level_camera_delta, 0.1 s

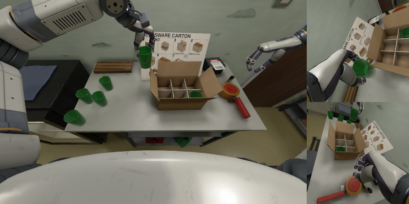R 458 309 378, -12 97 -21, -86 0 51, 10, tips 15 34 124, 21 59 125, 4 59 125, -12 60 122, -28 62 109. L -42 262 448, -9 99 8, -68 0 -74, 63, tips 15 -9 124, 24 -87 126, 6 -87 125, -10 -42 56, -22 -42 51. Base. Head 0 57. Camera 557, 0 84 54, 100 0 0

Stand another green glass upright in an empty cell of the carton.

R500500500500500500501t500500500i500500500m500500500r500500500l500500500 L554500498500500500485t501479497i499511500m500512498r500500500l501501501 B500500500
